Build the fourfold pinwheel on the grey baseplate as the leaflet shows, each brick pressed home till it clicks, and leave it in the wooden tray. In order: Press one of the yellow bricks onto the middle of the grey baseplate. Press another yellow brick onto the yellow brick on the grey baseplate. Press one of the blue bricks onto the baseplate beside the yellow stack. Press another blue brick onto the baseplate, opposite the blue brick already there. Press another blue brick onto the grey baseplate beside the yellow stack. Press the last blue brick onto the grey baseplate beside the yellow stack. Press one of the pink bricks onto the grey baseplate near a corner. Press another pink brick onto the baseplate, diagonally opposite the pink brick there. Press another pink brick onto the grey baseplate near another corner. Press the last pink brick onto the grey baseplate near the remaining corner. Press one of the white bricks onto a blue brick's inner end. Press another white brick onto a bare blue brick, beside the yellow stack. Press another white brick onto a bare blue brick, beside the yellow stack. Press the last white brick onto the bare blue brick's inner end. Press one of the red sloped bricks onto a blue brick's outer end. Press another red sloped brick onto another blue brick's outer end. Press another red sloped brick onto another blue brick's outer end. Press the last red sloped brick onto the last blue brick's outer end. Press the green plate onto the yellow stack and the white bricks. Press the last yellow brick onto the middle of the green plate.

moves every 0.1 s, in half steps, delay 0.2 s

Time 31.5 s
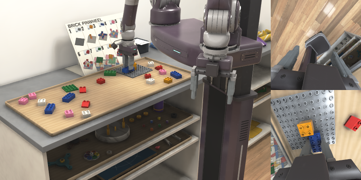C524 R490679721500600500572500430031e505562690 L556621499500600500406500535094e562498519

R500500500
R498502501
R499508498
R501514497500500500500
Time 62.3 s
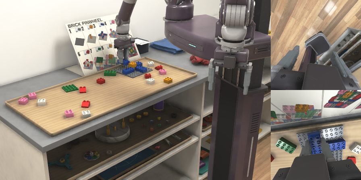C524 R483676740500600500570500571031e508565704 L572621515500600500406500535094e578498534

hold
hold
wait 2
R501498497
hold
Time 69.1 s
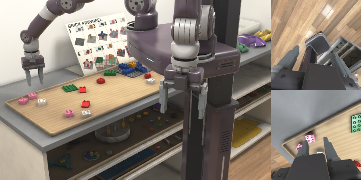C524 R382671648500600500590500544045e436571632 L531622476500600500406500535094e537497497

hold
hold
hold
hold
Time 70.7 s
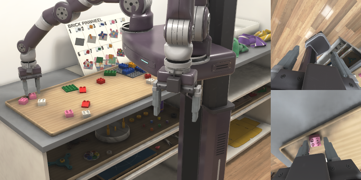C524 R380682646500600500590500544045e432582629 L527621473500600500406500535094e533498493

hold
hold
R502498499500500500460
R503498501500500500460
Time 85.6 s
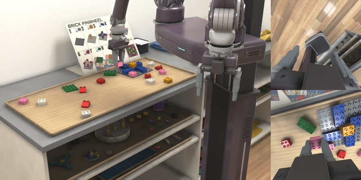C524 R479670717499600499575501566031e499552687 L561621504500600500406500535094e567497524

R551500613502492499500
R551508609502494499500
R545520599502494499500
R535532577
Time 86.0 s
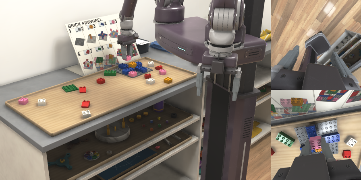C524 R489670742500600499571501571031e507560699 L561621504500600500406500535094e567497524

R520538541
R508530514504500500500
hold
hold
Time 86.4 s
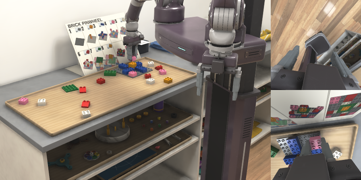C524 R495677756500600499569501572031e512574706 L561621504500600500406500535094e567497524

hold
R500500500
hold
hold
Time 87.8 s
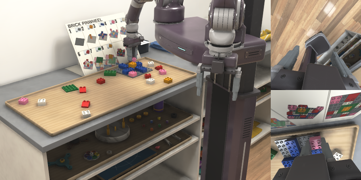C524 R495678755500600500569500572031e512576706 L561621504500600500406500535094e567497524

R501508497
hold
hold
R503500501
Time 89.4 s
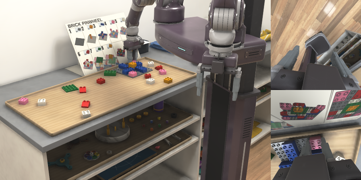C524 R495682755500600500570500572031e513580706 L561621504500600500406500535094e567497524

hold
R501492497
R501472497
R506454494500502500500
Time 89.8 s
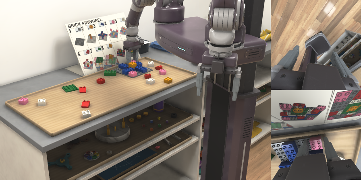C524 R495683755500600500570500572045e512580706 L561621504500600500406500535094e567497524

R537462468500506500500e520442487 Le501500502
R570480441500512500500
R588492424500522500500
R594496418499532498500
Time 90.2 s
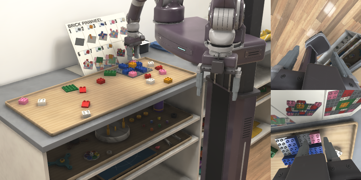C524 R499676753500600500571500570045e514571705 L561621504500600500406500535094e567498524

R594498418499536498500
R594500418497538499500
R589500421497536499500
R582502430499532498500
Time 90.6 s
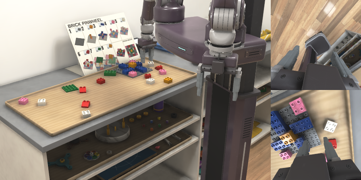C524 R518675736499600501584500554045e525559699 L561621504500600500406500535094e567497524

R561508446499520498500
R538512465
R516508484499502498500
R504502495
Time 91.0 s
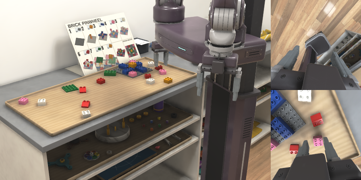C524 R535676722499600501594501535045e536555695 L561621504500600500406500535094e567497524

hold
hold
hold
hold
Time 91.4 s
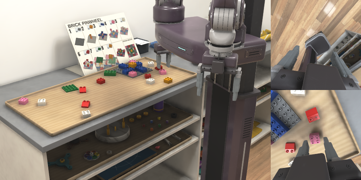C524 R537677720500600500594500534045e537555695 L561621504500600500406500535094e567497524

hold
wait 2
R496516497500504500500
R494530497500506500500
R495530498
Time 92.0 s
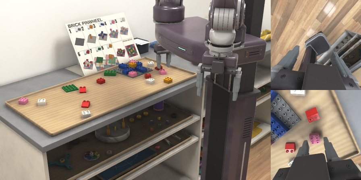C524 R537677720500600500594500534045e537555695 L561621504500600500406500535094e567497524

R497524499
hold
R501502497
hold
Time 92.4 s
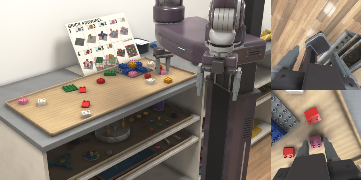C524 R536684720500600500595500531045e537561697 L561621504500600500406500535094e567497524

hold
R499498498500500500460
R499498498500500500460
R500498500500500500464
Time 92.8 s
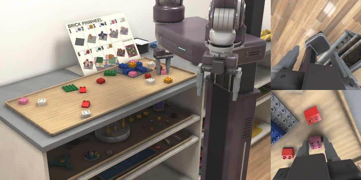C524 R537684720500600500595500531045e537561697 L561621504500600500406500535094e567497524

hold
R497494499
R495474498500502500500
R487450501500506500500
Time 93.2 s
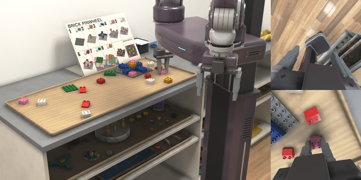C524 R537684720500600500595500531031e537561697 L561621504500600500406500535094e567497524

R456432508500520500500
R421430514500536500500
R392452519498550501500
R377476522496560502500
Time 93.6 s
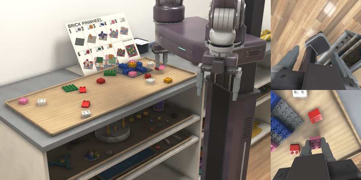C524 R532675721500600501597500524031e533553695 L562621504500600500406500535094e567497524

R374492524499564503500
R372498525500564504500
R371500523500564504500e431532495 Le500502500
R375504521499564503500
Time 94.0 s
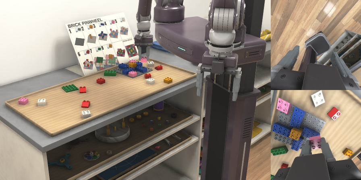C524 R508668726501600500599499483031e518550694 L561621504500600500406500535094e567497524

R383518519501558502500
R398534517501546502500
R436544512502528504500
R472542504502512504500
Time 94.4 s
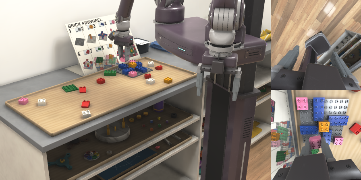C524 R482670731501600500580499441031e503558694 L561621504500600500406500535094e567497524

R493524499
hold
R502498499
hold
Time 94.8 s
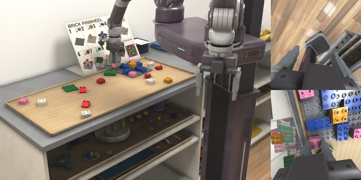C524 R473678732500600500572500431031e498568694 L561621504500600500406500535094e567498524

R502500499
R502506499
R501512497
R501514497
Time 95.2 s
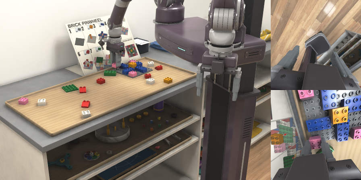C524 R473678732500600500572500431031e498568695 L561621504500600500406500535094e567498524

R501514497
R501508497
R503504496
R504500498
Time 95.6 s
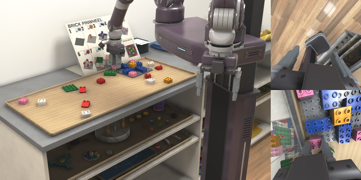C524 R473681732500600500572500431031e498571695 L561621504500600500406500535094e567497524

R503500501
R500500500
R498502501
R499510498500500500500
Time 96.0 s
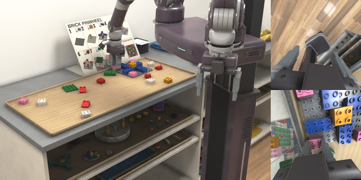C524 R473682732500600500572500431031e498572695 L561621504500600500406500535094e567498524

R502518499
R502512499
R502502499
hold
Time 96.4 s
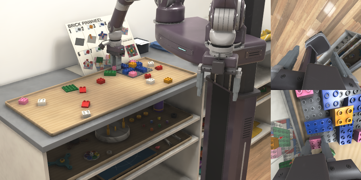C524 R473683732500600500572500431031e498573695 L561621504500600500406500535094e567497524

hold
R502500499
hold
R502500499500500500514
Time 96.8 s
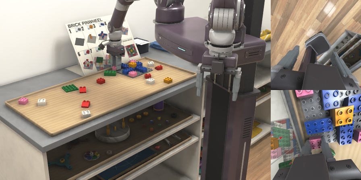C524 R473683732500600500572500431031e498572695 L561621504500600500406500535094e567498524

hold
hold
hold
R499494498
R497472495
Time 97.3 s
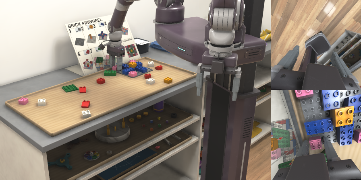C524 R473683732500600500572500431045e498573695 L561621504500600500406500535094e567498524

R489450488
R465438465500496500500
R440438437500490500500
R421456418498484501500
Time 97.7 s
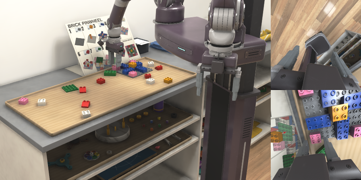C524 R471676730500600500572500431045e497567694 L561621504500600500406500535094e567497524

R411478409498480501500
R410492408497478499500
R410498406497478499500
R410498408498478501500
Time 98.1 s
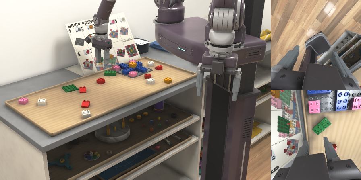C524 R455669713500600500580500440045e489558684 L561621504500600500406500535094e567498524

R412498407499478503500
R410498406499478503500
R410498406498478501500e458528441 Le499500498
R410498406498478501500
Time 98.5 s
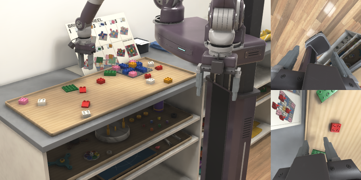C524 R435669694500600500589500454045e477559672 L561621504500600500406500535094e567497524

R411500405498478501500
R416500409499482503500
R423502419499486503500
R443506438e470534466
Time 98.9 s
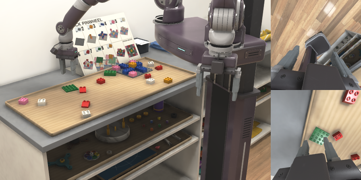C524 R416669674501600500595499469045e468566660 L561621504500600500406500535094e567497524

R465510462e478524480 Le500502504
R485506481e488514491
Re496504497
hold
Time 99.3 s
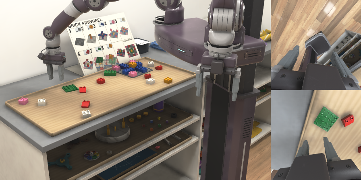C524 R405671663501600500596500473045e461574652 L561621504500600500406500535094e567498525

hold
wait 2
R503498501
hold
R503498501
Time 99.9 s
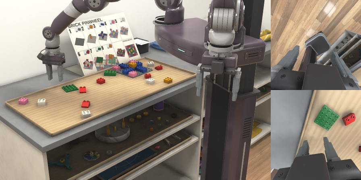C524 R405671663500600500596500473045e461574652 L561621504500600500406500535094e567498525

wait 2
B503501500
B513505500
B527509500
B540513500
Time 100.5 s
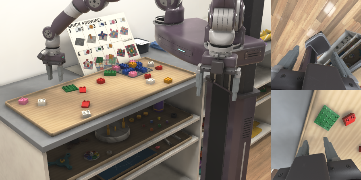C524 R405671663500600500596500473045e461574652 L561621504500600500406500535094e567498525

B550517501
B554519501
B555519500
B551517500
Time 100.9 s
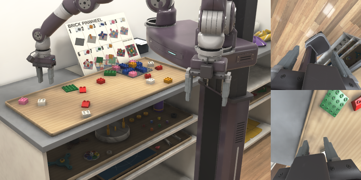C524 R393671651500600500596500473045e449574640 L549621492500600500406500535094e555498513

B542514500
B531511500
B518506500
hold
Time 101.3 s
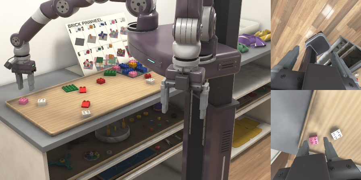C524 R375671635500600500596500473045e432574625 L531622476500600500406500535094e538498498

hold
hold
hold
hold
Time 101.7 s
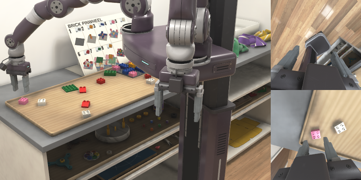C524 R373671632500600500596500473045e429573621 L529621473500600500406500535094e535498494

hold
hold
hold
hold
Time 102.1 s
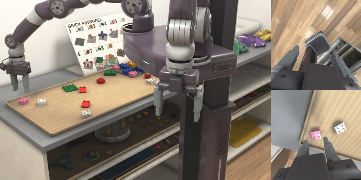C524 R372671632500600500596500473045e428574621 L528621473500600500406500535094e535498494

hold
R503516501
R505536502500502500500
R505546502
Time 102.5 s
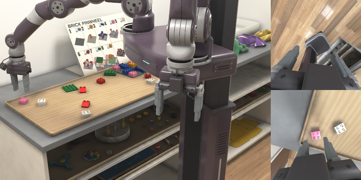C524 R373671632500600500596500473045e429574621 L529621473500600500406500535094e535498494

R503548501e497542499 Le499500498
R503540501
R502528499
R500510500
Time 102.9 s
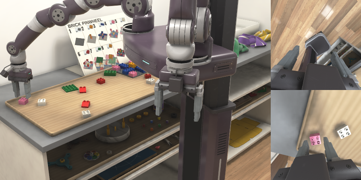C524 R373680632500600500596500472045e428583621 L529621473500600500406500535094e535498494

R502502499
hold
hold
R503498501500500500460
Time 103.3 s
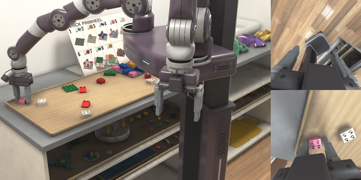C524 R373684632500600500596500472045e429587621 L529621473500600500406500535094e535498494

R503498501500500500460
R502498499500500500470
hold
R503492501
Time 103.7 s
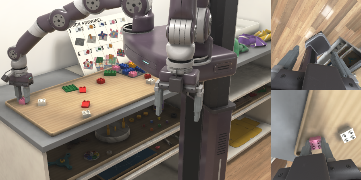C524 R373684632500600500596500472030e429587621 L529621473500600500406500535094e535498494

R506472503
R514448508
R543436529502502499500
R574438548502504499500
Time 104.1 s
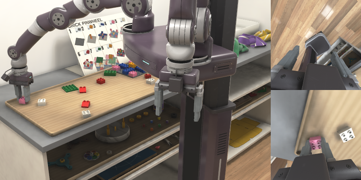C524 R373682632500600500596500472031e428583622 L529621473500600500406500535094e535498494

R596456563499506498500
R605478570501508497500
R608492573501510497500
R608498573501512497500
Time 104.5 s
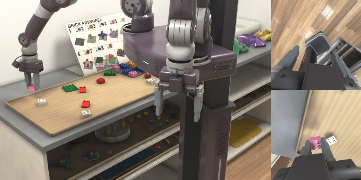C524 R387671642499600500595501470031e433563628 L529621473500600500406500535094e535498494

R609498570501512497500
R610498572501512497500
R611498574501512497500
R610500572501512497500
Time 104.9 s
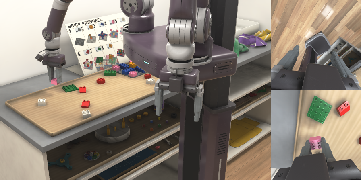C524 R409670657499600500593501463031e443554639 L529621473500600500406500535094e535498494

R610500572502512499500
R608500573502512499500
R608498573501512497500
R610498572501512497500
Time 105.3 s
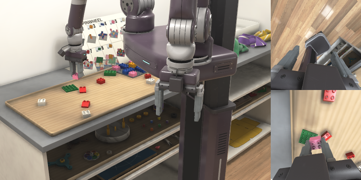C524 R432670673499600500589501455031e455550652 L529621473500600500406500535094e535498494

R610500572502514499500
R610500572502514499500
R610498572501512497500
R607498571501512497500
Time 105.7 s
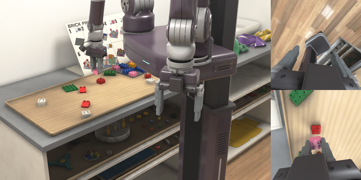C524 R455670688499600500584501446031e471550663 L529621474500600500406500535094e535498494

R607498571501512497500
R609500570501512497500
R610500572502512499500
R607500571502512499500
